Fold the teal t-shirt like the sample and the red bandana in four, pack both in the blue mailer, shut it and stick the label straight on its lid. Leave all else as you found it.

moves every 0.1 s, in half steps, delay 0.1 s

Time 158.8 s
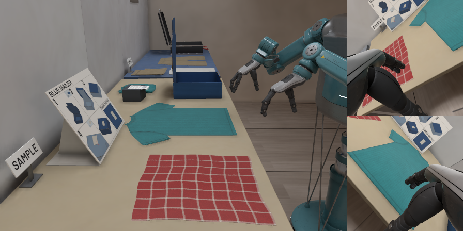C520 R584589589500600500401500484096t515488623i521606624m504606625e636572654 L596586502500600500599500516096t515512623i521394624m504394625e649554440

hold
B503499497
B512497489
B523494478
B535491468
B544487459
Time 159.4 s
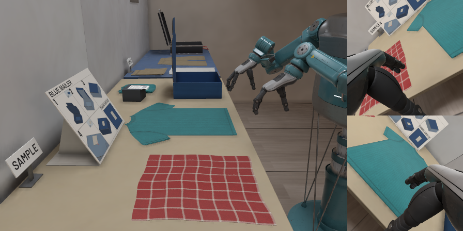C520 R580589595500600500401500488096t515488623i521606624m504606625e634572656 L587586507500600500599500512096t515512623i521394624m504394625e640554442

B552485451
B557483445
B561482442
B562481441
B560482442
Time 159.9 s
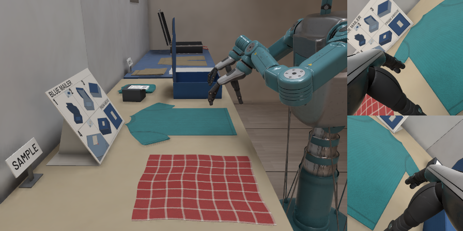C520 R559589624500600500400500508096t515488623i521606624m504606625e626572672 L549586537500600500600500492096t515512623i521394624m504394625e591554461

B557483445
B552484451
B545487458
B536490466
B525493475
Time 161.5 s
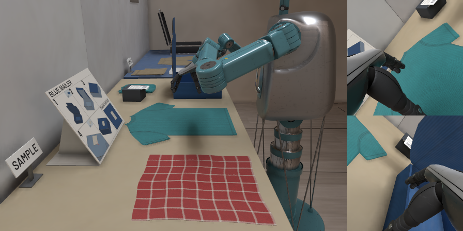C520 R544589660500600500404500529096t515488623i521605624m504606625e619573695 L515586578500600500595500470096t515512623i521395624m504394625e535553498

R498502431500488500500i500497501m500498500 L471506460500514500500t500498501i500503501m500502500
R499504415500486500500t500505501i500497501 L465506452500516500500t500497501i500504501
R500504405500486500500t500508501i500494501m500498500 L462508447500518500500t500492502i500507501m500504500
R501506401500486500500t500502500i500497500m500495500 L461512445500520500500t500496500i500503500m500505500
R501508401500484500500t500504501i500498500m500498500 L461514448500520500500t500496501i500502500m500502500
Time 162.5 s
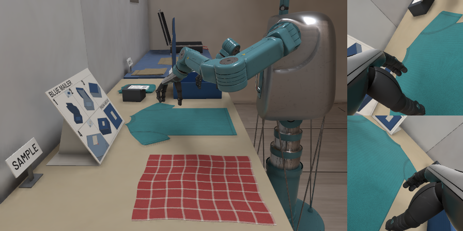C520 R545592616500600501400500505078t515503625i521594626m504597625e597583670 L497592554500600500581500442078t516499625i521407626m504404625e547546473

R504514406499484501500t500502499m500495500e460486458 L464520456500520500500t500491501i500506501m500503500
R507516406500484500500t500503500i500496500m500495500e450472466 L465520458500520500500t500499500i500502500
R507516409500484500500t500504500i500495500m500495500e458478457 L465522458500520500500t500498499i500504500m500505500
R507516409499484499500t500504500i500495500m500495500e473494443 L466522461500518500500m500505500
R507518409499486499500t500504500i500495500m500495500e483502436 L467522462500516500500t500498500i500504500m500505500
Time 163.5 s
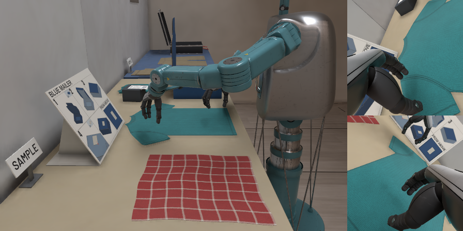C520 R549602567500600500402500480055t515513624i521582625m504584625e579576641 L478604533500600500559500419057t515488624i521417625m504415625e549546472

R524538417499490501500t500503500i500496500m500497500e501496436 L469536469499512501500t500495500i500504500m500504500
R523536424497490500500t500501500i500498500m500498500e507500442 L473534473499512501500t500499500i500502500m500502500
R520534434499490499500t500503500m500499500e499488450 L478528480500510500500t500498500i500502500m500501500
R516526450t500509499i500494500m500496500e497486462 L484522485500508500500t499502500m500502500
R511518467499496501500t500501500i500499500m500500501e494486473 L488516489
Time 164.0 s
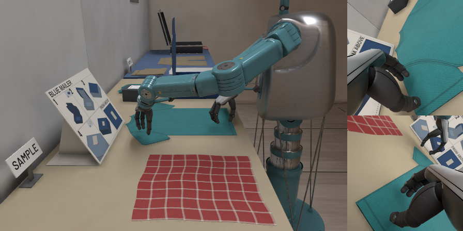C520 R554612546500600501404500471046t515517624i521577625m504579625e577572626 L471612526500600500549500413048t516484624i521421625m504420625e545551478

R505510483t500506499i500496500m500497500e495492487 L494510495t500501500i500501500
Rt500496500i500503500m500499500
R501500499i500502500
hold
hold
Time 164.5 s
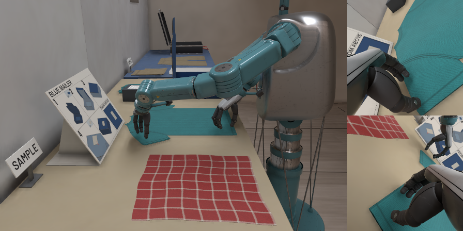C520 R556615541499600500405499470042t515520624i521575625m504577625e576570622 L469615524500600500547500412048t515485624i521422625m504421625e544552480

hold
R499506501 L500506500500502500500
R499516501500498497500 L500516500
R499524499 L500524500
R497528497 L500526500
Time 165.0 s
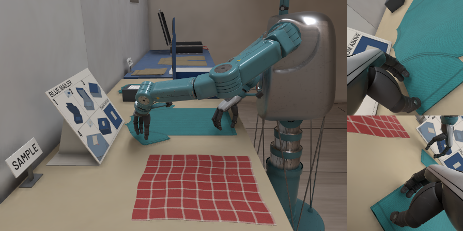C520 R556617541500600500405500469044t515518624i521576625m504577625e577571623 L469617524500600500547500412048t515485624i521422625m504421625e544553481

R499522499 L500522500
R500514500 L499514499
R500508500 L500508500
R500508500 L500508500
R500508500
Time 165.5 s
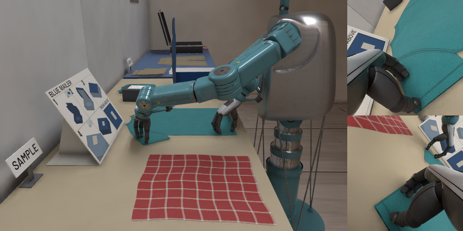C520 R555621541500600500405500469044t515518624i521576625m504576625e578572622 L469621524500600500547501412048t515485624i521422625m504421625e544555482

Li500499500
Rt500499501 Lm500500501
L501508499
hold
R500506500 Lt500499500
Rm499500501 Lm499500500
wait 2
Rt500503499i500499500 L500508500t500497500i500501500m500501500
R499506501t501507499i500497500m501498500 L499508501t500492500i500505500m500502500
R497506500t501513498i500493499m501496499 Lt501484498i500510499m501505499
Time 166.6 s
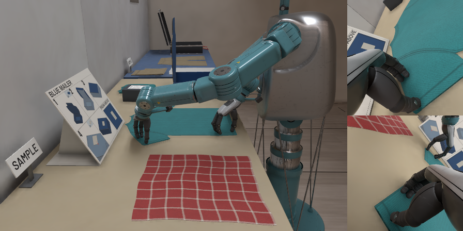C520 R555621541500600500405500469043t515519624i521576625m503576625e578572622 L469621524500600501547501412047t515484624i521423625m504423625e544555482

R494506500t502518496i500489498m501494498 L499508501t502476495i500515497m500508498
R496506499t502522494i500485497m500492498 L500508503t502475493i500517496m500510498
R496506499t501516496m500493499 L499508504t501486496i500511498m500508499
R496504499m500494500 Lt500496499m500505500
Rt500501501i500497500 L499504501t499504502i500500501m500502501
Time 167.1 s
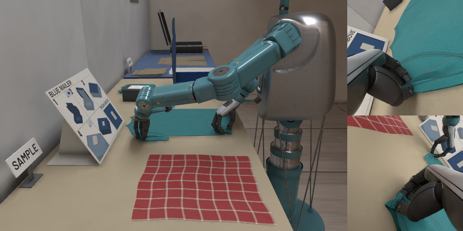C520 R554622540500600500405500469006t517542619i521561623m504566623e578572622 L469621526500600501547501412006t517459619i521440622m504434623e543556483

R497504500t500498502m500498501 L499506501t499505502i500499501
R496506499t499495502i500500501 L497508503t499506503i500498502m500500502
R496506499t499496502 L497508503
R496508499t499495502i500502502m500500502 L497508503t500505502
R496508499t500498501i500501501 Lt500500501i500499501m500501501
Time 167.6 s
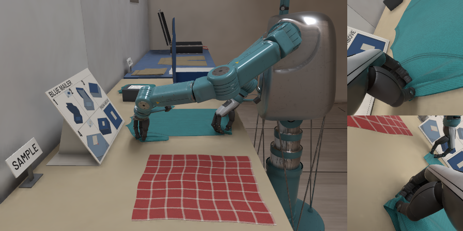C520 R554622540500600500405500469006t516540621i521559623m504562623e578572622 L468621526500600501547501412010t516464622i521441624m504437624e543556484

R494508500t500499501m500500501 L499510504t500501501
R494508500t501504499i500498499m500498500 Lt500496499i500501500m500502500
R494506500 L499508504t500493498i500504499m500503500
R494506500t501510497i500495499m500497500 L497508503t501487496i500507498m500504499
R494506500t501511496i500493498m500497500 L497508503499500499500t501487496i500507498m500504499
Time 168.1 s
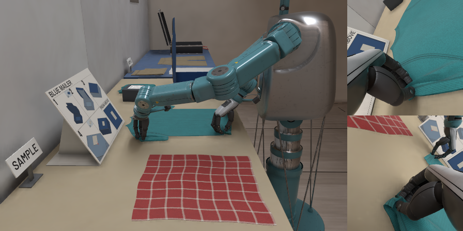C520 R553622540500600500405500469003t516540622i521557623m504559623e578572621 L468621527500600500547501412005t516462622i521443623m504441624e542556485

R494506500t502517492i499489496m500495498 Lt502482493i499511496m500505498
R494506500t502517493i499488496 L499508504
R494506500t502519491i499487495m500495498 Lt502480491i499513495m500506498
R494508500 L499508504t502479490i499514494
Rt503520491i500486495m500495499 Lt503478490m500506498
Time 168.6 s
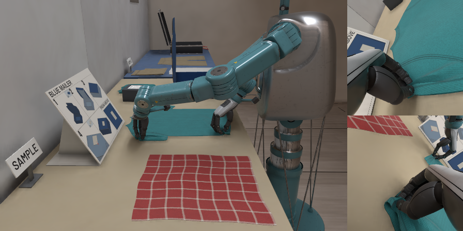C520 R552621539500600500405500468000t516542621i520556623m504556623e578572621 L467621528500600500547500412001t516460622i520445623m504444623e542556486

L499508501i500514494
R497506503t503521490i500486494m500495498 Li501515494m501506498
Rt502522490i499485494m500494498 Lt503478490i500515494
Lt502477490m501507498
Li498515494
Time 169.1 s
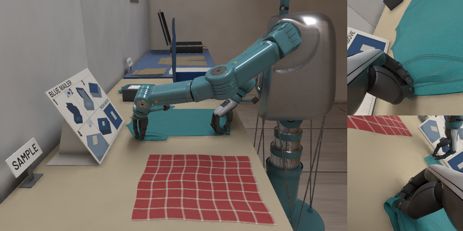C520 R552621539500600499405500468000t516542622i521556624m504555623e578571621 L467621528500600500547500412000t516460622i521445624m505445623e541556486

Rt502523490 Lm500507497
Ri499484493 Lt503476489i500516493m500507497
L501508499i499517493
Rt503523489i500483493m501494498 Lm500508497
R497508503 Lt502475489
Rm501494497
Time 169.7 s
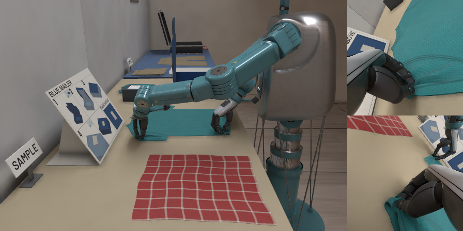C520 R552621539500600499405500468000t516543622i520556624m504554624e578571621 L467621528500600500547500412000t516460623i525448624m504445624e541556486

Rm501494497 Lt503474488m501508496
Ri498483493
Lt503474488m501509496
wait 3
Ri501482492
R499506504 L500504500
R499502504499500499500m500494497e507510507 L501498501497500500500
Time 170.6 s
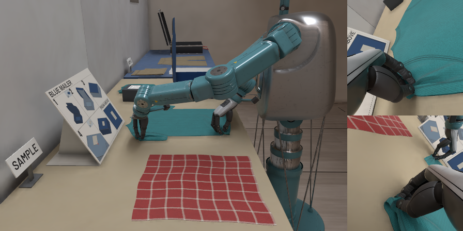C520 R551621539500600499405500469000t517543623i523556625m505554623e578571621 L467621528500600500547500412000t516460623i525448624m505446625e541556486

R499496504493500499500t502524489i495484493e509516514 L502488504494500500500
R500486506490500499500e508516521 L502474507493500499500
R500478508487500499500e510516525 L499464513492500500500t503475488i495515493
R501476511486500501500i499482492m501493497e510518531 L499458518490500502500
R499474516485502502500t503523488e513522533 L501458525489500501500
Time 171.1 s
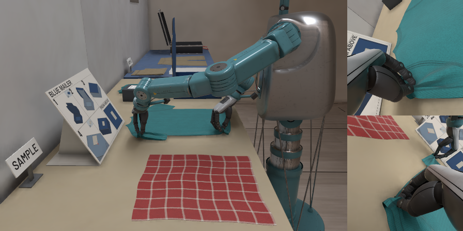C520 R551618540501600492405498469000t515544623i520556625m504554623e580575625 L467615530500600494547495412000t515457623i526450623m505445625e541553485

R501476520483502501500e515524538 L501460531490500499500t503475488i493511494m500510495
R501478523484500499500m500492497 L502462537490500499500
R500480524486500501500i493485493 L501468541490500499500i494512494
R500482524486500501500 L501472544490502499500i498515493
R500486527486500501500t502524488i493484493 L501476544492500500500
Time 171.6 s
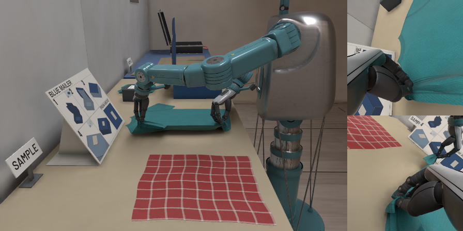C520 R551612545500597478405493470000t517544623i526554625m504554624e582579635 L467605539500599485547486413000t511457623i518449624m504444625e538548487

R500488527487500499500 L501480547492500500500
R501490528487500499500 L501482547490500502500m501511495
R501492528486500501500m500492496 L501488550490500502500i494511495
R500494530486500501500 L502490551492500500500
R500496530487500499500 L502494551492500500500t505475488i494511494
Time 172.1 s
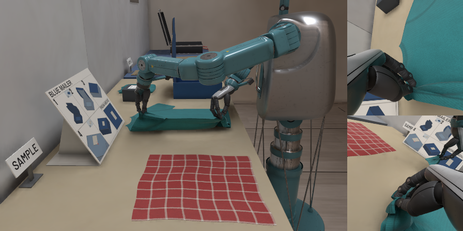C520 R552608552499594466405489471000t517544623i527553625m504553624e585582646 L468600551499597476547480414000t513457623i524452624m504444625e533546495

R500498530487500499500 L501498552492500500500i496513493m501512495
R500502530489500501500t502525488 L502502551492500500500
R500504530487500502500e519502544 L502504551492500500500
R501504528486500501500 L501508550492500500500
R501506528484500499500 L501512550489500501500
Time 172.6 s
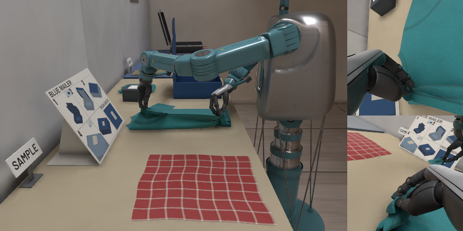C520 R552608560499589455405485473000t517544623i527553625m503553624e590583658 L468600564499595469547473416000t511456623i521451624m504444626e529545507

R501510528484500499500 L501516550490500502500
R501512528486500501500 L502520548490500502500e494496557
R500516527486500501500 L501526544492500500500
R500520524483500501500 L501530541489500501500
R500524521483500501500 L502538537489500501500
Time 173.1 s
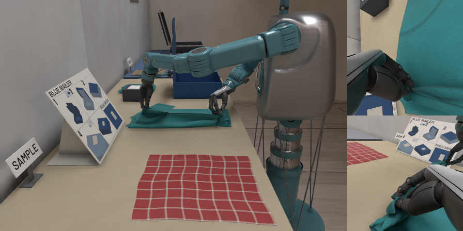C520 R552611567499582443405481475000t517544623i527553625m503553624e598584668 L469605576499592460547466419000t511456623i521451624m504444626e528545522

R499524518483500501500 L501540531489502501500
R501524514484500499500 L501540523490502502500
R501526511486502501500 L502538515490500502500
R502522507489502501500 L499532510492500500500
R502516504492500500500 L500526506494500500500
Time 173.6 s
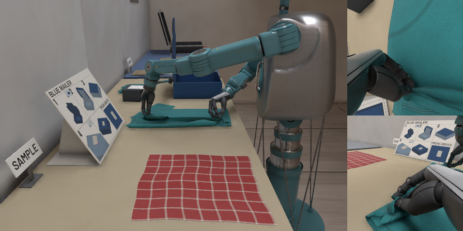C520 R552617570498573432405477478000t517544623i527553625m503553624e608586674 L469616583499587452547458422000t511456623i521451624m504444626e530548537

R500510503494500500500 L500516503
L500508500499500501500
hold
hold
hold
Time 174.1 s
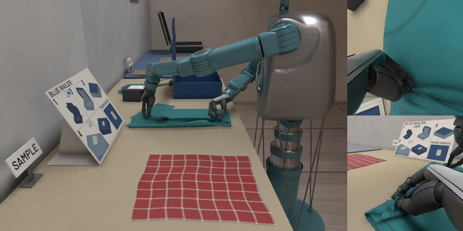C520 R552619571498571430405476479000t517544623i527553625m503553624e610587674 L469618583498586450547457423000t511456623i521451624m504444626e531549542

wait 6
R500496497497500500500
R500490494493502499500
R501482490489502498500
R501476487484504497500
R501472484480504495500
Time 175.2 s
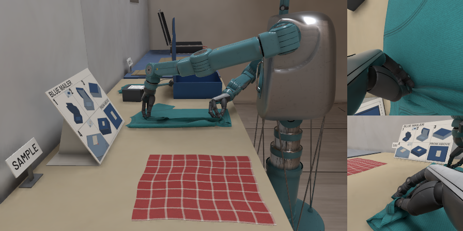C520 R552616569498567426405476482000t517544623i527553625m503553624e611588673 L469618583498586450547457423000t511456623i521451624m504444626e531549542

R502472480480504495500
R502474474481506494500
R500478470483506492500t502525487
R500480467483506492500e504516471
R500482467483506492500e506516470
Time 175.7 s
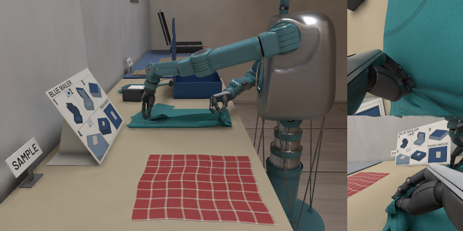C520 R552609562497553415403479490000t517544623i527553625m503553624e615592668 L469618583498586450547457423000t511456623i521451624m504444626e531549542

R503486464484506491500e511518464
R501492463484504491500e515520460
R503498464483504492500e518520460
R501502472481504494500e521516465
R501504499483504492500
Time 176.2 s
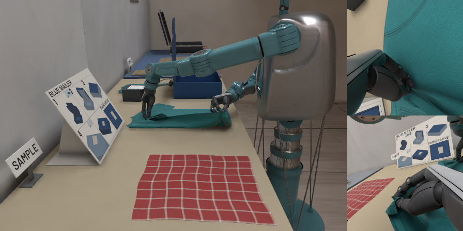C520 R552606553497540408401486497000t517544623i527553625m503553624e617597659 L469618583498586450547456423000t511456623i521451624m504444626e531549542

R503508527484502494500
R503512541488502495500
R502514540491502498500
R500516533494500497500
R501518528496500499500
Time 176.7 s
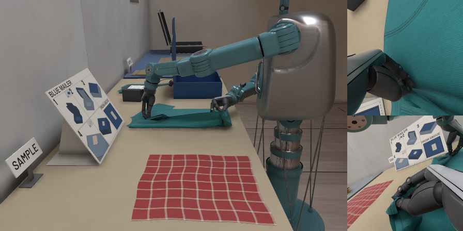C520 R553608560496529405400490501000t517544623i527553625m503553624e622597662 L469618583498586450547457423000t511456623i521451624m504444626e531549542

R501514520496500499500
R502512513
R500506506
hold
hold
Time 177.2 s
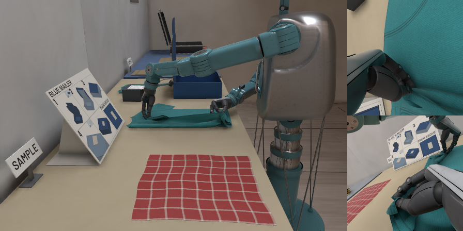C520 R553611564497527404400491501000t517544623i527553625m503553624e624596665 L469618583498586450547457423000t511456623i521451624m504444626e531549542

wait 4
R502504510498502496500 L499498501
R502508521495502493500
R503512530491502489500 L500494503
R503512530490504488500 L500494503
R502510521492504490500t501518492i493488495m501495498 L500494503t506482492i499509495m500510495
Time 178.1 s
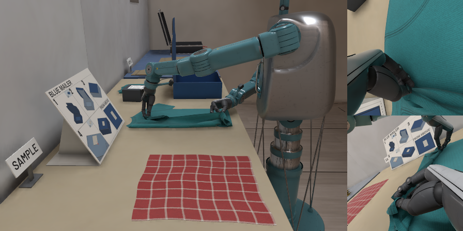C520 R553612568497523403400497503000t516544623i527553625m503553624e625595668 L469617584498586450547457423000t511456623i521451624m504444626e531549542

R502504510t500504498i494495498m501500500 Lt505496498i499500499m500504497
Rt499492501i494505500m501505501 Lt504507502i499491502m500498499
Rt500490501i496505500m501506501 Lt504509502i499490502
Rt500490501i497505500m500505500 L500498500t505510502i499491501m500498499
Rt500494501i499503500 Lt502505501i500496500
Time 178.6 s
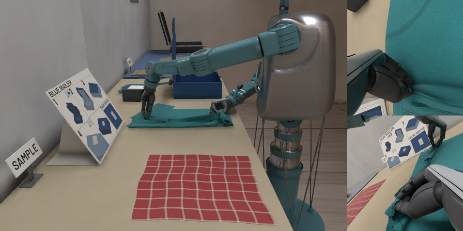C520 R553613570496521402400500504006t515537624i521558625m504558625e627594670 L469617584498586450547457423005t515463624i521442625m504442625e531548542

Rt500499500i500501500m500501500 Lt500501500i500499500m500499500
Rt500498500i501502500m500502500 Lt499501500i501499500m500498500
Rt500499500
R500500503t500497500i500503500m500503500 Lt500503500i500498500m500497500
Rt500497500i500503500m500503500 Lt500503500i500497500m500497500
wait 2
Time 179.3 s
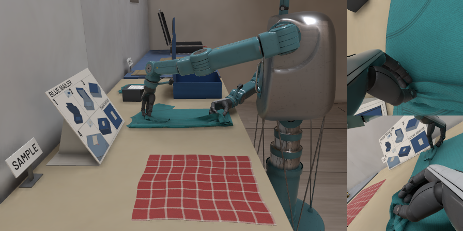C520 R553613571496521402400500504017t515531624i521563625m504563625e627594670 L469617584498586450547457423015t515468624i521438625m504438625e531548542

Rt500497500i500503500m500503500 Lt500502500i500498500m500497500
L500498503t500503500i500498500
Lt500502500
hold
Rt501498500i500502500m500502500 Lt500502500i500498500m500498500
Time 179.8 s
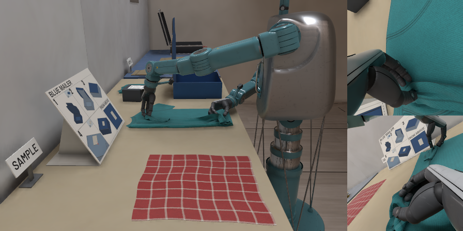C520 R553613571496521402400500504024t515527624i521566625m504566625e627594670 L469616584498586450547456423021t515471624i521435625m504435625e531548542

R500498503504498501500 L500498500503500500500i500498500
R500496506511498502500t500497500i500503500m500503500 L500496500506498500500t500503500i500498500m500498500
R501492511520498505500 L503492500511496499500t500503500i500497500m500497500
R501486514526496507500t500497500i500503500m500503500 L506486500514496499500
R500482521529494507500t500497500 L507482498516496501500t501503500i500497500m500497500
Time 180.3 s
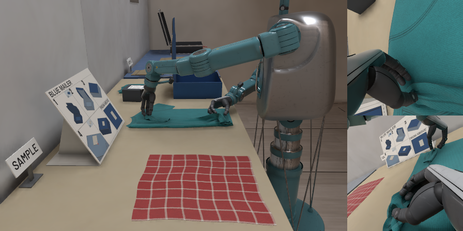C520 R553612572497531405400497503030t515525624i521569625m504569625e625593672 L469615584499589455548461422027t515474624i521432625m504432625e530548539

R500478527527496506500t500497500i500502500m500503500 L510478498516496501500
R502474534527496506500t500497500i500502500 L514472499516496501500t500504500i500497500m500497500
R502470537529496507500t500497500i500503500m500503500 L516466501516496501500t500502500
R501468541529494507500t500497500i500503500e468454547 L516464501516496501500t500504500i500496500m500496500e495488452
R502468542527494506500t500497500i500503500m500503500e468450547 L516462501516496501500t500502500i500498500m500498500
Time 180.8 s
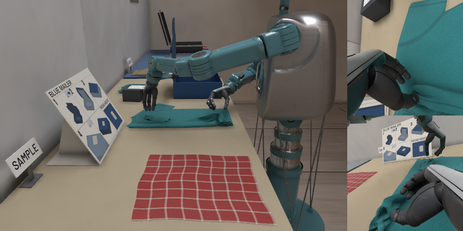C520 R554606581497554416400491497038t515521624i521573625m504573625e620586682 L473608585499595468552473419035t515478624i521428625m504428625e529549526

R503470541526496504500e476454541 L516464501514496499500t500504500i500497500m500497500
R503472535523496505500t500498500i500502500m500502500e482460532 L514470499511496499500
R501478528517498505500e487468523 L511476499508498500500i500498500m500498500
R501484520511498502500e491478516 L508482500507498501500
R499492510e495488509
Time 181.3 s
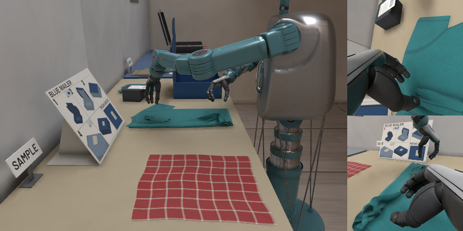C520 R554600591497570428401488492043t515518624i521576625m504576625e614575692 L476600585499598478554482418042t515482624i521425625m504424625e528546516

L501498501501500499500
L500500500
hold
R500500500
hold
R500500500501498501500 L501500499
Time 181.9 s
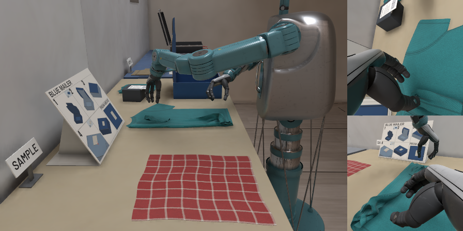C520 R554599592498571429401488492044t515518624i521576625m504576625e613573693 L477599585500598479554483418043t515482624i521424625m504424625e528546515

R500500497504496504500 L506500497501502501500
R500500494507492504500 L511500491503502500500
R501498490510488507500 L516500488503502500500
R501498487513486509500i500499500 L522500485504504498500t500499500i500501500m500501500
R501498484515484511500 L526500483506504500500
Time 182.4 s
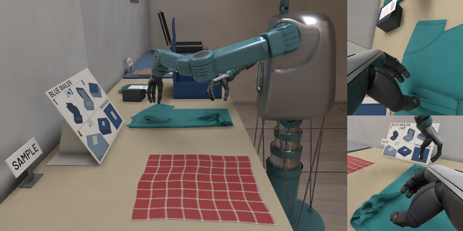C520 R554600590499575434403485484044t515518624i521576625m504576625e611572693 L479599583499598481553484417043t515482624i521424625m504424625e529547512

R501498484517482510500 L527500482506504500500t500497500
R502498483517480510500 L529500483504506498500t500499500m500501500
R503498481517480510500t501503500i500499500m500499500 L529500483506506497500t500498500i500501500
R503498481518480513500t501507500i500496500m500498500 L529500483507504498500t500501500
R503498481518480513500t500502500i500499500m500499500 L527502482506504500500t500498500
